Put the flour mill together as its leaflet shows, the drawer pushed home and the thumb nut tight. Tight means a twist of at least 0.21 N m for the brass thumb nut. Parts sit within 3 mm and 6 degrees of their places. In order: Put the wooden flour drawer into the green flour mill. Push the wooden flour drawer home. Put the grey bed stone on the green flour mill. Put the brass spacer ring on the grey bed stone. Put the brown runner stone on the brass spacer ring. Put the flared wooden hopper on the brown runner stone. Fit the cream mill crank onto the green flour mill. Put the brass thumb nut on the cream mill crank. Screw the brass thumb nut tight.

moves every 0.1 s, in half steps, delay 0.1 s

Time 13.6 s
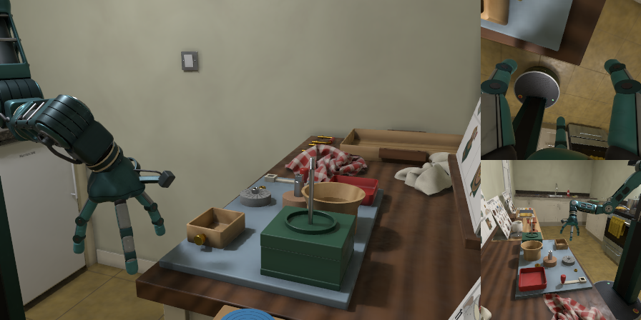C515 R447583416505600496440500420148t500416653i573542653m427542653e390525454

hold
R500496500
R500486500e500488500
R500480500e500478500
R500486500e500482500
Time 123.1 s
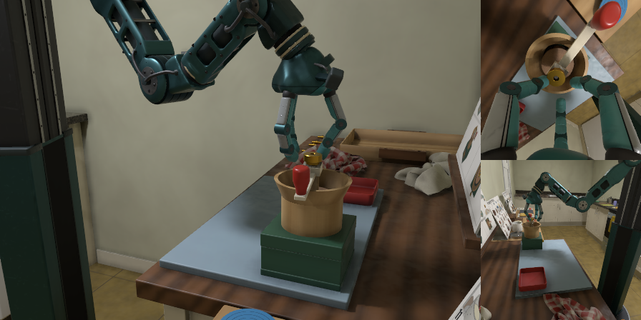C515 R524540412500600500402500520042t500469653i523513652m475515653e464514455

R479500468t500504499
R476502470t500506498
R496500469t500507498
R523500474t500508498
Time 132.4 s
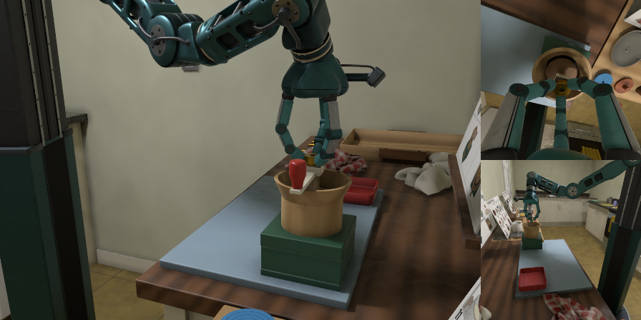C515 R527541409500600500437500422021t500482652i518510652m484509652e472497442

R500498497500580500500
R500498497499580499500
R499498499499582499500
R499498499500580500500
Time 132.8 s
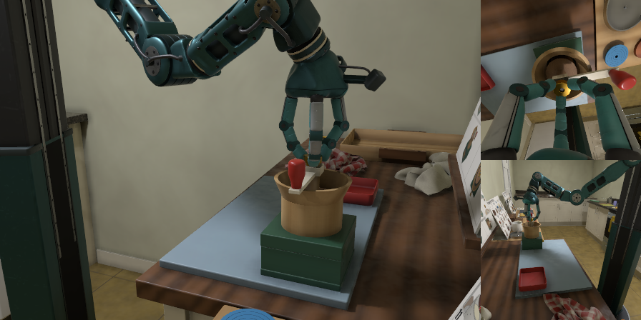C515 R528541409500600500405500468021t500482652i518510652m484509652e467506447

R499498499500580500500
R496498498500580500500
R497498500499574501500
R499498501499548501500
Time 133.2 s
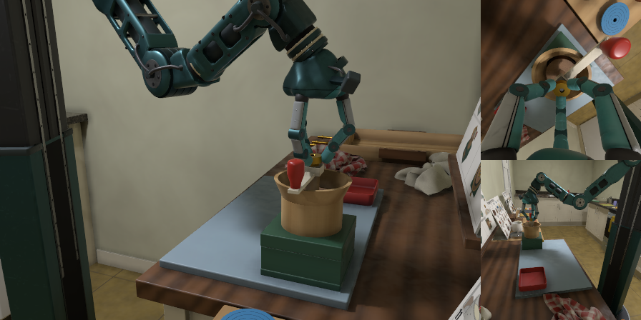C515 R528541408500600500403500525022t500482652i517510651m484509652e466511453

R498498504499520499500
hold
hold
Rt500521489i476486484m528484481
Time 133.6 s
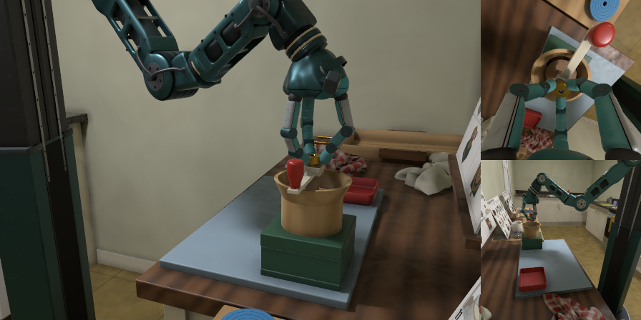C515 R527541408501600500410501544021t500482652i516509651m482510653e466512455

Rt500507497i491495496m510494495
Rt500499500i501500500m500500501
Rt500499500m499500500
Rt500499500i501501500m499500500
Rt500499499i501501499m499501499
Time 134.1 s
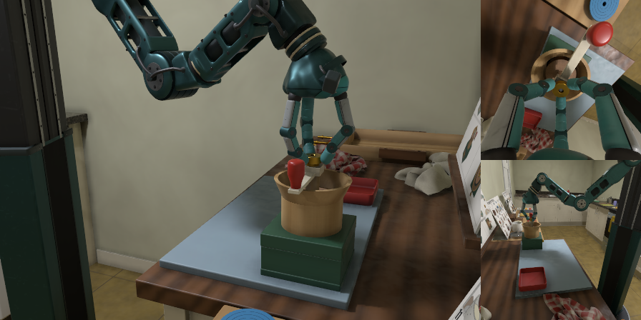C515 R527541408501600500411501545026t500480652i518511652m481511654e466512455

Rt500496499i504502499m495503499
Rt500494500i505503500m496502500
Ri505503501m497502500
Ri501501501
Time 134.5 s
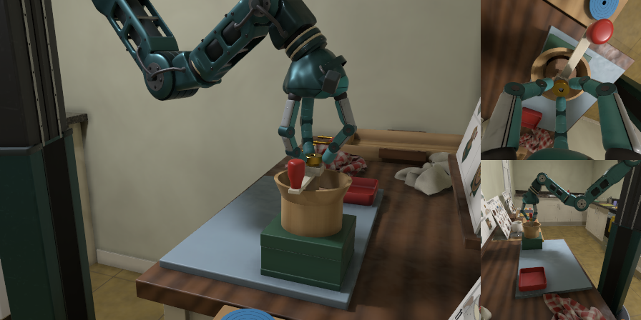C515 R527541409501600500411501545034t500476652i522513651m477513653e466512455

R499500499501494501500
R499500499501460501500
R499500499500422500500
R500500500499404499500
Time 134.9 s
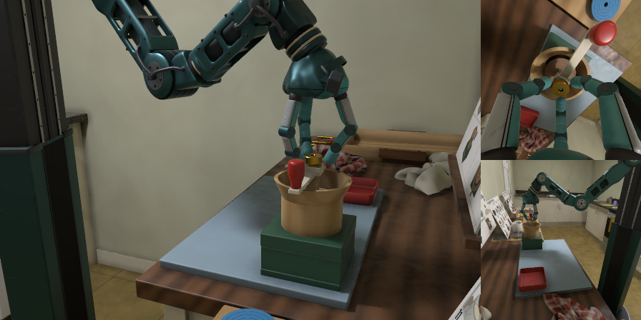C515 R527541409500600500406500534037t500473652i523513652m476514653e466512454

R501500499500406500500
R501498499500440500500
R500498500501478499500
hold
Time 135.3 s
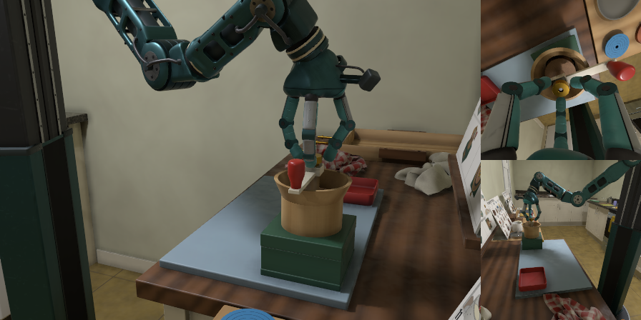C515 R527541408500600499403500475037t500473652i523513652m476514653e467507448

Rt500502500i498499500m503498500
R500500500t500505500i496498500m505497500
hold
Rt500505500i496498500m505497500
